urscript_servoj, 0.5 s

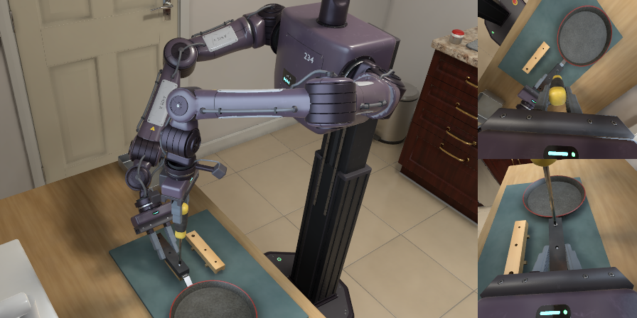R joints 80 7 -128 56 -6 37 -110, 562 94 56, -7 73 -68, 100 9 -1, 30. L joints 113 25 -119 83 -74 23 99, 556 154 242, 0 0 -100, 73 68 0, 29. Torso joints 827. Base. Camera 925 927 1042, -45 -67 -60, -86 51 7
servoj([1.3959, 0.1299, -2.2323, 0.9743, -0.1132, 0.6376, -1.9136]) # right
rq_move(186) # right
servoj([1.9738, 0.4347, -2.0805, 1.4451, -1.2837, 0.3985, 1.7284]) # left
rq_move(189) # left
set_torso([0.827])
set_base([0.000, 0.000, 0.0000])

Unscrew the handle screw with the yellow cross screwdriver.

servoj([1.3955, 0.1289, -2.2327, 0.9731, -0.1140, 0.6377, -1.9133]) # right
rq_move(255) # right
servoj([1.9534, 0.4435, -2.0387, 1.4397, -1.3188, 0.3757, 2.6613]) # left
rq_move(254) # left
